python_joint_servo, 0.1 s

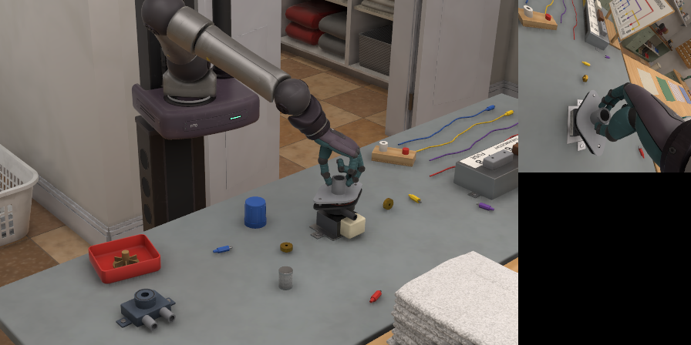R joints 33 54 57 85 -16 41 -58, 602 130 123, 3 -2 -100, 33 94 -1, 28, tips 15 24 124, 24 67 125, 6 67 126, -10 41 64, -21 39 58. Torso joints 728. Base. Camera 2046 -820 1014, -79 41 -45, 46 89 0
arm.servo_j([0.572, 0.937, 1.004, 1.485, -0.272, 0.714, -1.021])
arm.gripper.move(0.028)
arm.move_thumb(0.015, 0.024, 0.124)
arm.move_index(0.024, 0.067, 0.125)
arm.move_middle(0.006, 0.067, 0.126)
arm.move_ring(-0.010, 0.041, 0.064)
arm.move_little(-0.021, 0.039, 0.058)
torso.move(0.728)
base.move(0.000, 0.000, 0.000)

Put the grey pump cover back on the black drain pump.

arm.servo_j([0.571, 0.941, 1.001, 1.488, -0.274, 0.708, -1.022])
arm.gripper.move(0.024)
arm.move_thumb(0.015, 0.027, 0.124)
arm.move_index(0.023, 0.065, 0.125)
arm.move_middle(0.006, 0.065, 0.124)
arm.move_little(-0.021, 0.040, 0.057)
